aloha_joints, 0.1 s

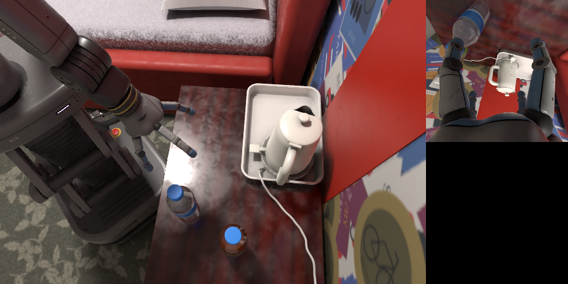R joints -36 27 129 10 -1 -76, 337 232 273, 34 25 -91, -24 96 17, 126, tips 0 -73 123, 72 0 123, 0 72 123, -72 0 123. Torso joints 174. Camera 609 172 810, -35 21 -91, 62 78 -6
[-0.633, 0.473, 2.252, 0.169, -0.021, -1.323, 1.00, 0.000, -0.073, 0.123, 0.072, 0.000, 0.123, 0.000, 0.072, 0.123, -0.072, 0.000, 0.123, 0.174]

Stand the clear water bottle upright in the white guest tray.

[-0.673, 0.514, 2.312, 0.546, -0.233, -1.722, 1.00, 0.000, -0.073, 0.123, 0.072, 0.000, 0.123, 0.000, 0.072, 0.123, -0.072, 0.000, 0.123, 0.174]
